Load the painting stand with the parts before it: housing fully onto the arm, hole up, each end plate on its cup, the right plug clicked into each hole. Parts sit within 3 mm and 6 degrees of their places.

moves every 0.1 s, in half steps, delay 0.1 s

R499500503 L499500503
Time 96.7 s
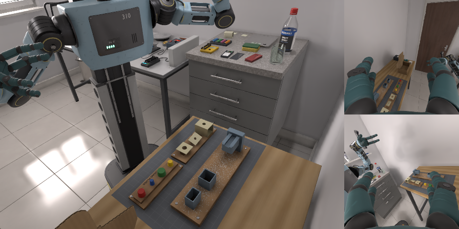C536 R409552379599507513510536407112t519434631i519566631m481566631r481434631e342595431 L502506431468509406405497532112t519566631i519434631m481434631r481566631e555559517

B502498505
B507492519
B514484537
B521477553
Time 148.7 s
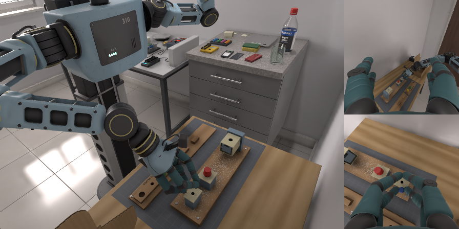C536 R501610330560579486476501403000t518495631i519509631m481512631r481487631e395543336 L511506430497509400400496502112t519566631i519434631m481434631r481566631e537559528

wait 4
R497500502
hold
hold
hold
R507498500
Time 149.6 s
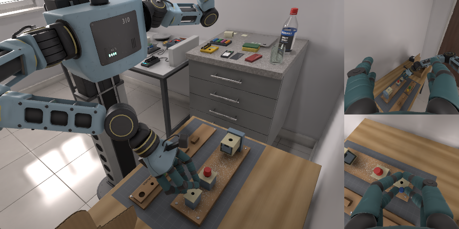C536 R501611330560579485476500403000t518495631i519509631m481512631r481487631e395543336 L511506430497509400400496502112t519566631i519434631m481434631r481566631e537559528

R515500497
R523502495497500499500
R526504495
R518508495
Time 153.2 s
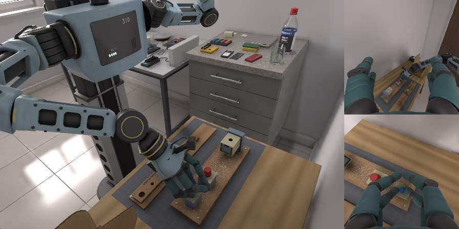C536 R505613329562576481476495403005t518490631i519511631m481514631r481485631e399545335 L511506430497509400400496502112t519566631i519434631m481434631r481566631e537559528

Rm500503500
hold
hold
hold
hold
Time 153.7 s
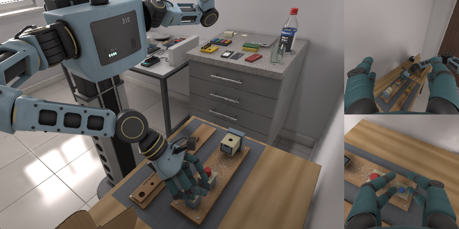C536 R505613329562576481476495403022t518481631i519519631m481519631r481481631e399545335 L511506430497509400400496502112t519566631i519434631m481434631r481566631e537559528

R500500500
hold
hold
R498500501
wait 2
R498480501t500498500i500502500m500502500r500498500
R496460505500498500500
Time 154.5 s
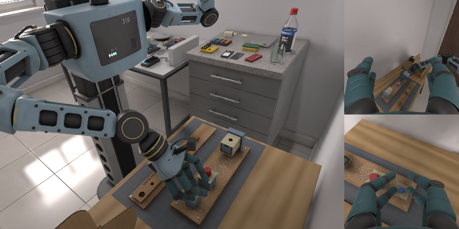C536 R505614329562576481476495403022t518481631i519519631m481519631r481481631e400545335 L511506430497509400400496502112t519566631i519434631m481434631r481566631e537559528

R490452521500492500500r500498500
R480460544501484502500
R467488571503474501500e467492504
R459512591504466502500
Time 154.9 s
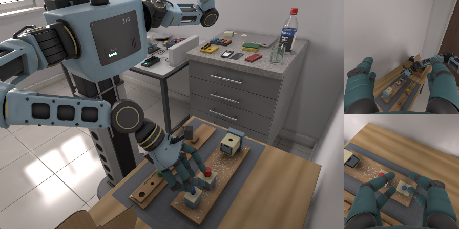C536 R504607333562576484481495402026t518479631i519521631m481521631r481479631e397543336 L511506430497509400400496502112t519566631i519434631m481434631r481566631e537559528

R451534605506460501500
R449540609506458501500
R453540604506460501500
R458536594504464502500
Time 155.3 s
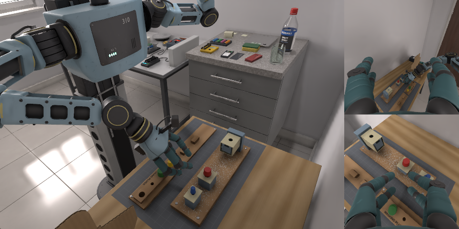C536 R497612349564577499502497400026t518479631i519521631m481521631r481479631e391544336 L511506430497509400400496502112t519566631i519434631m481434631r481566631e537559528

R467530574504470502500
R475522554504478502500
R484514534503486501500
hold
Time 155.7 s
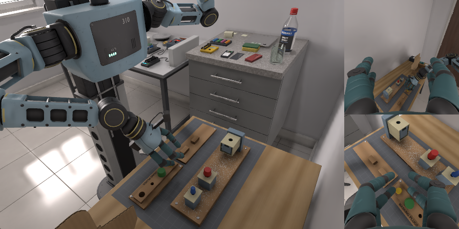C536 R491617361562578510517499402026t518479631i519521631m481521631r481479631e388546337 L511506430497509400400496502112t519566631i519434631m481434631r481566631e537559528

hold
hold
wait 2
R498512501
R500526500
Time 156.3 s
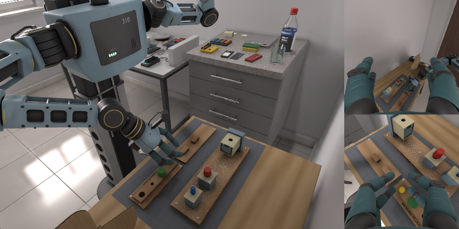C536 R491617362562578512519500402026t518479631i519521631m481521631r481479631e388547337 L511506430497509400400496502112t519566631i519434631m481434631r481566631e537559528

R498536501
R498534501e517504496
R498524501
hold
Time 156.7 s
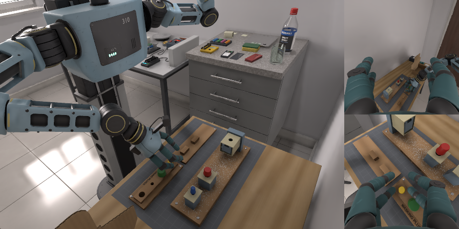C536 R491622362562578512519500402026t518479631i519521631m481521631r481479631e389548337 L511506430497509400400496502112t519566631i519434631m481434631r481566631e537559528

hold
hold
hold
Rt500505500i500495500m500495500r500505500
hold
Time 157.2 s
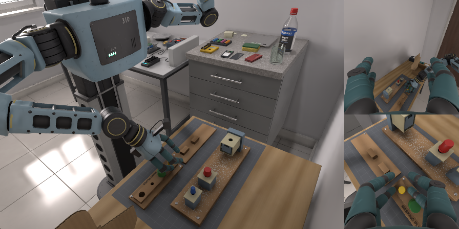C536 R491624362562578512519500402026t518479631i519521631m481521631r481479631e390548337 L511506430497509400400496502112t519566631i519434631m481434631r481566631e537559528

Ri500495500m500495500r500505500
Rt500502500m500498500r500501500
Rt500503499i500495498m500494498r500506498
Rt500504499i500493498m500493498r500507498
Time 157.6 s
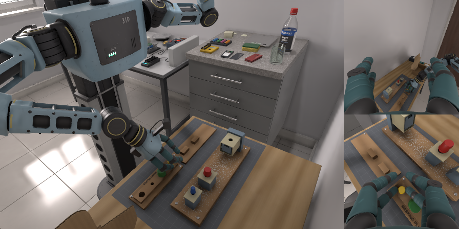C536 R491624362562578512519500402016t518484631i519516631m481516631r481483631e390548337 L511506430497509400400496502112t519566631i519434631m481434631r481566631e537559528

Rt500501500i500498500m500498500r500502500
Rt500502499i500496499m500495498r500505498
Rm500495498
Rt500503499i500496499m500494498r500507498
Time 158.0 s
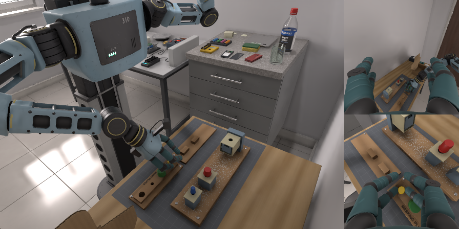C536 R491624362562578512519500402008t518487630i519511630m481514631r481486631e390548337 L511506430497509400400496502112t519566631i519434631m481434631r481566631e537559528

R501488502
R504466502
R526446507500498500500
R559436510500496500500m500494498
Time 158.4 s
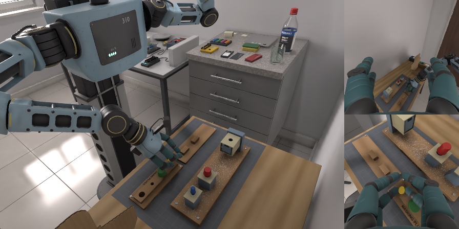C536 R491621362562578512519500402003t518489629i519508629m481514631r481486631e390547337 L511506430497509400400496502112t519566631i519434631m481434631r481566631e537559528

R591434515500494500500t500497502i500506502m500500501r500500501
R612436518500492500500
R620438520500492500500i500505502
R621440522500492500500m500498500
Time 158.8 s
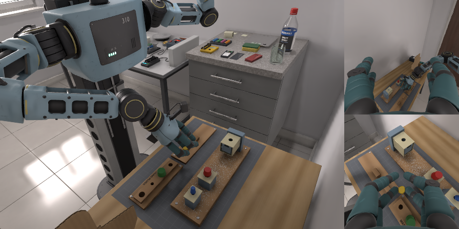C536 R505611364561578514523500403009t518487631i519512630m481515632r481485632e400543335 L511506430497509400400496502112t519566631i519434631m481434631r481566631e537559528

R616450521499494498500r500502499e610478515
R610466520499494498500m500498499e604484521
R593484516m500498499
R574498512501496497500r500502499
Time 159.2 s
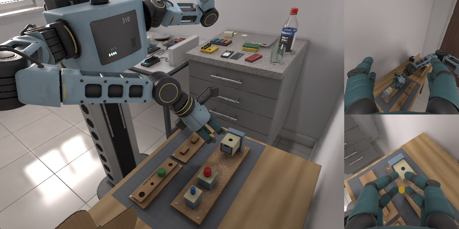C536 R524604367560578516526500404011t518487631i519514631m481515632r481485632e418539337 L511506430497509400400496502112t519566631i519434631m481434631r481566631e537559528

R548504507
R524504504m500497499
Rr500503499
hold
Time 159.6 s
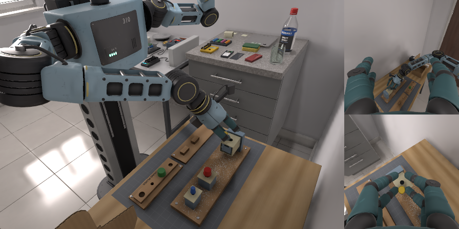C536 R532604369560578518528500404011t518487631i519514631m481514631r481486631e427540340 L512506430497509400400496502112t519566631i519434631m481434631r481566631e537559528

hold
hold
R507500503
R515502505
R523504506
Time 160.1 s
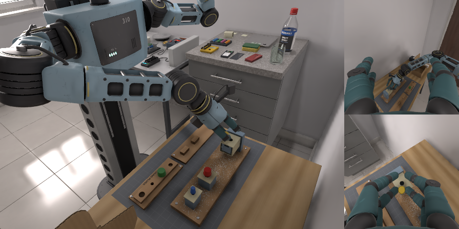C536 R533604369561578517528500404011t518487631i519514631m481514631r481486631e428540340 L511506430497509400400496502112t519566631i519434631m481434631r481566631e537559528

R525506505m500496498r500504499
R518508505
R508510502
R501510502
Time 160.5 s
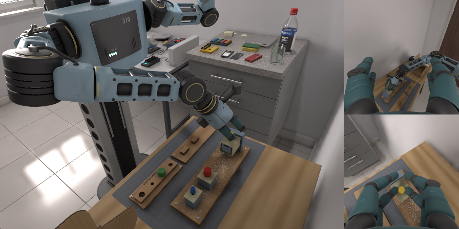C536 R537605370561578518528500404011t518487631i519514631m481514631r481486631e432541342 L512506430497509400400496502112t519566631i519434631m481434631r481566631e537559528

R497510499
hold
hold
Rr500505498
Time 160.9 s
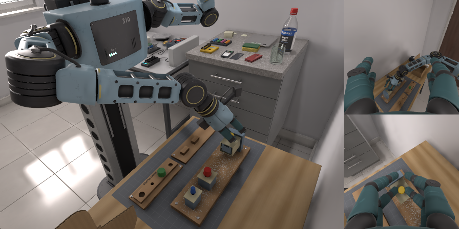C536 R537607370561577517528500404011t518487631i519514631m481514631r481486631e432542342 L511506430497509400400496502112t519566631i519434631m481434631r481566631e537559528

Rm500496499
hold
hold
hold
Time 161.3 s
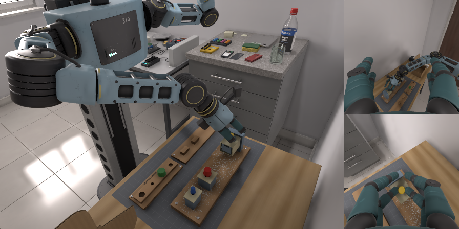C536 R537607370561578517528500404011t518487631i519514631m481514631r481486631e432542342 L511506431497509400400496502112t519566631i519434631m481434631r481566631e537559528

R498500501t500492500i500508500m500504500r500496499
R498502501m500506500r500495499
Rt500494500m500507500r500494499
Ri500503500r500495500
Rr500497501
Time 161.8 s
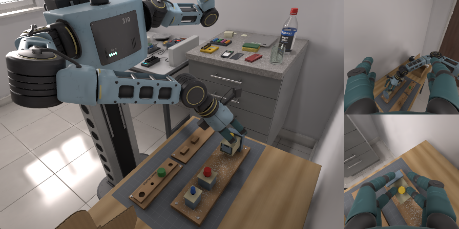C536 R537607370561578517528500404025t518479631i519520631m481519631r481482630e433542342 L512506430497509400400496502112t519566631i519434631m481434631r481566631e537559528

Rm500501500r500498501
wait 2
R498492501
R497478499
R497466499
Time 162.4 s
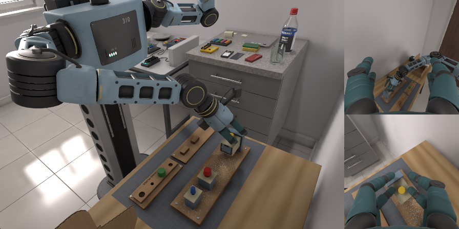C536 R537607370561578517528500404026t518479631i519521631m481521631r481479631e433542342 L512506430497509400400496502112t519566631i519434631m481434631r481566631e537559528

R496460500
R497466502
hold
R498488501
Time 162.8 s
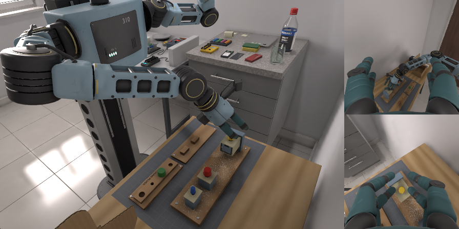C536 R537602370561577517528500404026t518479631i519521631m481521631r481479631e432540342 L511506430497509400400496502112t519566631i519434631m481434631r481566631e537559528

hold
hold
hold
hold
R504500507502498496500
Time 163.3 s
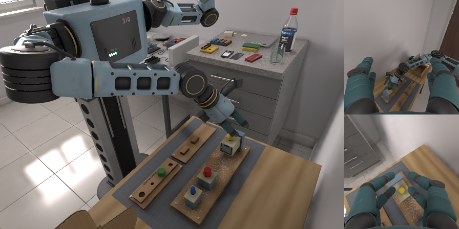C536 R537600370561578517528500404026t518479631i519521631m481521631r481479631e431539342 L512506430497509400400496502112t519566631i519434631m481434631r481566631e537559528

R524502523509494487500e516510506
R553502542518488469500e525526510
R583498559525486450500e536548515
R604490559529492431500e542572521
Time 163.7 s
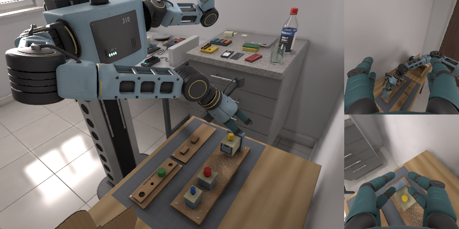C536 R542601374566571524532503405026t518479631i519521631m481521631r481479631e433541343 L511506430497509400400496502112t519566631i519434631m481434631r481566631e537559528

R615482542531504418500e547590529
R609480511526522412500e543598534
R593486474516542414500e538602540
R565500446506554425500e531596542
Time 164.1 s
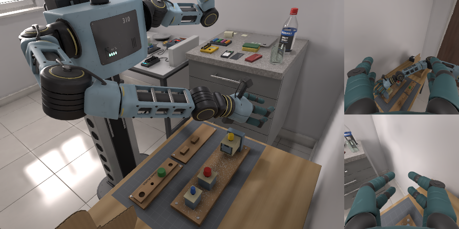C536 R561597381589533531531505405026t518479631i519521631m481521631r481479631e440553347 L512506431497509400400496502112t519566631i519434631m481434631r481566631e537559528

R539510435501558442500e523582540
R517516437498550461500
R505514456498536475500
R498508475
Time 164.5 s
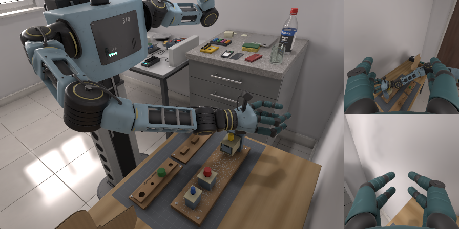C536 R569598371600503505505500400026t518479631i519521631m481521631r481479631e444566352 L512506431497509400400496502112t519566631i519434631m481434631r481566631e537558528

hold
hold
hold
hold
hold
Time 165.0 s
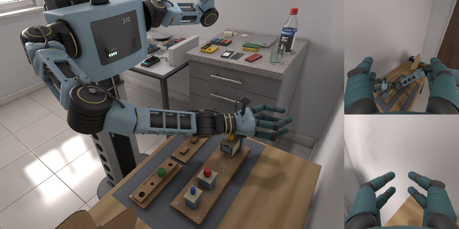C536 R569599369600499499499500400026t518479631i519521631m481521631r481479631e445569354 L512506431497509400400496502112t519566631i519434631m481434631r481566631e537559528

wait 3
R494506499
R494516499
R496522498501500497500
R497522499500500496500
R497516499500500493500
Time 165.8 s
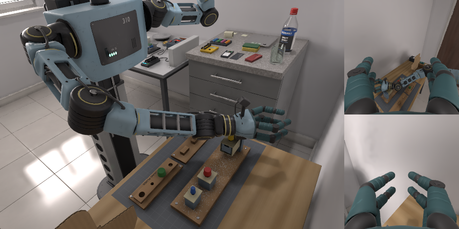C536 R569601368600499499499500400026t518479631i519521631m481521631r481479631e445570355 L512506431497509400400496502112t519566631i519434631m481434631r481566631e537559528

R497514499499500491500
R497518499500502488500
R497520499500502486500
R497524499
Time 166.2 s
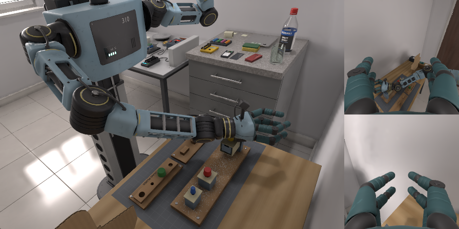C536 R569602368600498499499500400026t518479631i519521631m481521631r481479631e446571356 L511505431497509400400497502112t519566631i519434631m481434631r481566631e537559528

R497526499501500483500
hold
hold
hold
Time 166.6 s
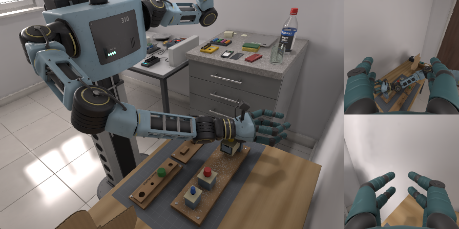C536 R569604369600500500500500400026t518479631i519521631m481521631r481479631e446572357 L511505431497509400400497502112t519566631i519434631m481434631r481566631e537559528

hold
hold
R497504495500506486500
R498492497500506493500
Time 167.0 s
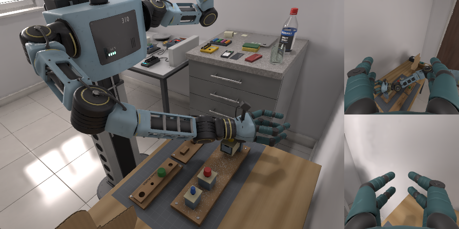C536 R569604369600501501501500400026t518479631i519521631m481521631r481479631e446572356 L511506431497509400400497502112t519566631i519434631m481434631r481566631e537559528

R492476491500508493500
R481462479501508490500
R459464455499510491500
R438476426498512494500
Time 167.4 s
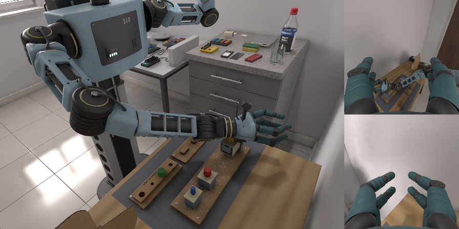C536 R569603367600502497497500400026t518479631i519521631m481521631r481479631e445570354 L512506430497509400400496502112t519566631i519434631m481434631r481566631e537559528

R426490403500514496500
R422498391501516497500
R425510394501514497500
R427520402499514498500
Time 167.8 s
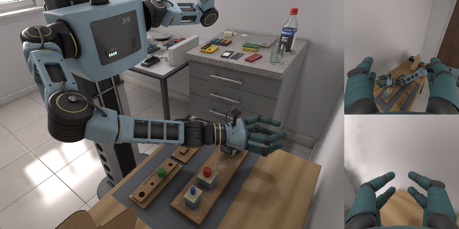C536 R559600354600500490490500400026t518479631i519521631m481521631r481479631e435569347 L511506431497509400400496502112t519566631i519434631m481434631r481566631e537559528

R439532423e456504483
R452540443
R469538467501502497500
R485534484500500496500
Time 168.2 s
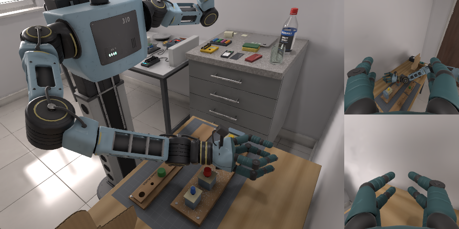C536 R549604340599499484484500401026t518479631i519521631m481521631r481479631e426569343 L511506430497509400400496502112t519566631i519434631m481434631r481566631e537559528

R494526494500500493500
R497520499499500491500
R498518501499500491500
R500522500499500487500
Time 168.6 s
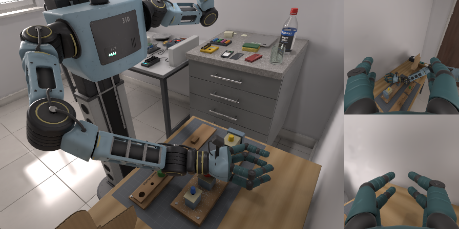C536 R547608337599498484484500401026t518479631i519521631m481521631r481479631e426571344 L511505431497509400400497502112t519566631i519434631m481434631r481566631e537559528

R500526500
R500528500497500485500
R497526499
hold
